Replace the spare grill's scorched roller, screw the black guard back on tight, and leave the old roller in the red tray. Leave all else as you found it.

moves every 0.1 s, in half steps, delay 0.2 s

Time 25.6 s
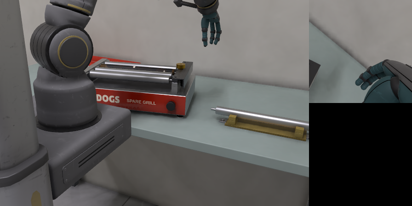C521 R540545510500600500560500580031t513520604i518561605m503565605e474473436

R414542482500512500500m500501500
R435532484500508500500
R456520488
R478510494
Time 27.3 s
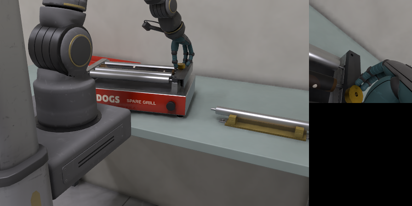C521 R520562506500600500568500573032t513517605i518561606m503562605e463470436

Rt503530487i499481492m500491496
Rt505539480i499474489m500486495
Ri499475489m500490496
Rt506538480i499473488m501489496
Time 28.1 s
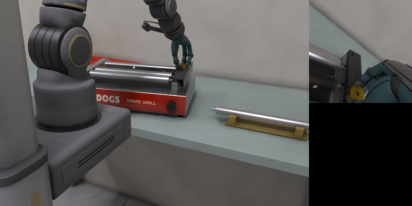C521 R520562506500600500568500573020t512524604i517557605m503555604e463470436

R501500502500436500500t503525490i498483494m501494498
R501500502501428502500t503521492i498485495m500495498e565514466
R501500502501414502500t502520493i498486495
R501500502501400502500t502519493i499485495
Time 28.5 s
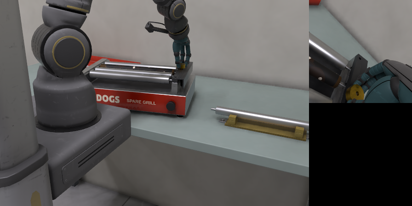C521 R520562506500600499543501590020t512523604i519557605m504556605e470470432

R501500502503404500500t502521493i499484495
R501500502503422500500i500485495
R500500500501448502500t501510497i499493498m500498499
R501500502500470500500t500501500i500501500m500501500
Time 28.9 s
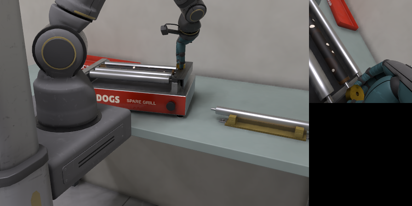C521 R520562506500600500490500599021t513523604i518557605m503555604e483475427

R500500500500486500500t500499500
R500500500500494500500t500499500i500502500m500502500
Rt500498500i500502500m500503500
Rt500497500i500504500m500505500
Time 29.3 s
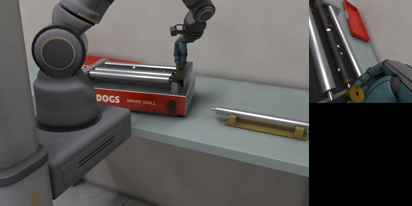C521 R520562506500600500472500596024t513521604i518559605m503557604e488478427

Rt500490500i500508500m500510501
Rt500492500i500506500m500507501
Rt500495500
hold
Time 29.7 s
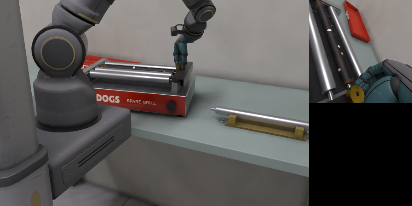C521 R520562506500600500471500596036t513515604i518564605m503564605e489479427

R500500503
R498500511
R498500521
R509500528
R517500532
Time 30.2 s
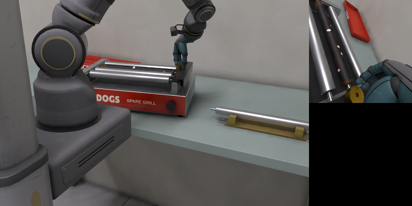C521 R520562507500600500471500596041t513512604i518566605m503566605e489479427

R516498538
R506500541t499504500
R487500540
R471500532t501507500
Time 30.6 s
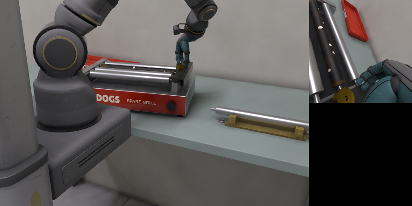C521 R522562513500600500471500596046t512508604i518566605m503566605e491481431

R459498516t503507500
R456498498t505506500
R463500478t506503500
R478500464t505499501
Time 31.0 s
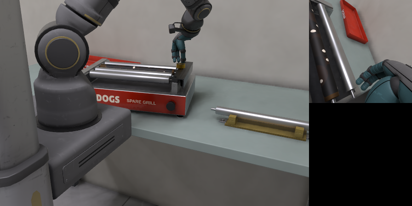C521 R518562518500600500471500596039t509515604i518566605m503566605e491482434

R494500459t504496501
R513500460t502494501
R530500470t501492500
R541500484t498492500
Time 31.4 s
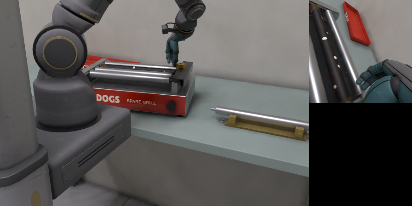C521 R514562512500600500471500596035t516519604i518566605m503566605e487478430

R544500502t496492500
R540500520t493495500
R524502535t491500500
R507500542t493503500
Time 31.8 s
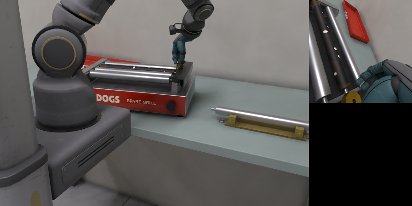C521 R520562510500600500471500596046t518508605i518566605m503566605e489479429

R487500540t495505500
R473500531t498506500
R462500513t500507500
R459500496t503507500
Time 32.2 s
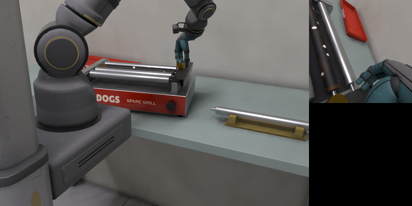C521 R521562516500600500471500596047t509507604i518566605m503566605e491482433

R463500478t506505500
R475500464t508501501
R495500456t508496501
R514502459t506493501
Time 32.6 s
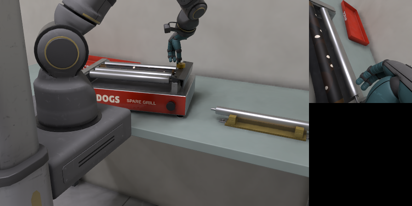C521 R515561516500600500471500596034t508520603i518566605m503566605e489480433

R531502469t503491501
R541502481t499491501
R543500500t496491501
R542500519t493494500
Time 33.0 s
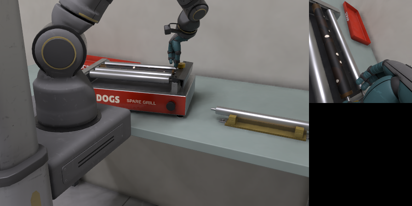C521 R516562510500600500471500596038t520516604i518566605m503566605e487478429

R527500535t492498500
R509500541t492503499
R486500538t494505499
R472500529t496507499
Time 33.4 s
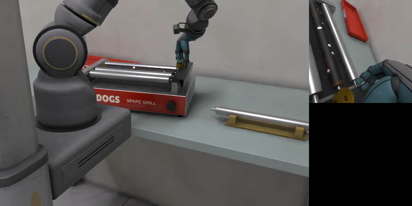C521 R522561513499600500471500596049t514505605i518566605m503566605e491481431

R462500513t500507500
R459500499t503507500
R464500479t506505501
R475500464t509501501
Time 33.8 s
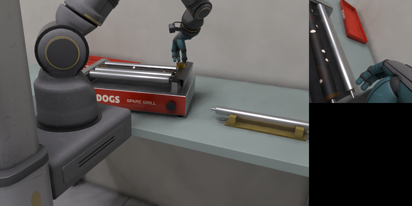C521 R518561518500600500471500596042t505512603i518566605m503566605e490482434

R495500456t509497502
R513502458t507493501
R531502469t503491501
R541502481t499490501
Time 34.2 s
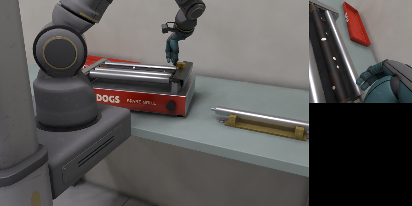C521 R514561513500600500471500596033t515520604i518566605m503566605e487478431

R543500500t496491501
R540500517t493493500
R525502534t492498500
R510502540t492503499
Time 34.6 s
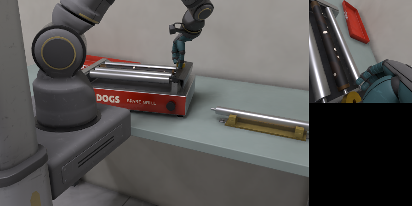C521 R520561510499600500471500596046t520507605i518566605m503566605e489479429

R489500538t494506500
R473500531t496508500
R462498516t499508500
R459498499t503508500
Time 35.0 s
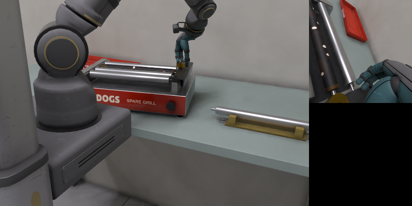C521 R521561516500600500471500596048t509506604i518566605m503566605e491482433

R464500479t506506500
R478500464t507501500
R497502457t506497501
R513502458t504494501
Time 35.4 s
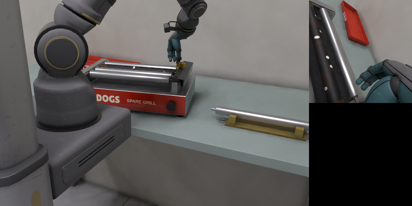C521 R515561516500600500471500596034t509519604i518566605m503566605e489480433

R530502467t500492501
R540500483t498492500
R544500502t496494500
R538500521t495498500
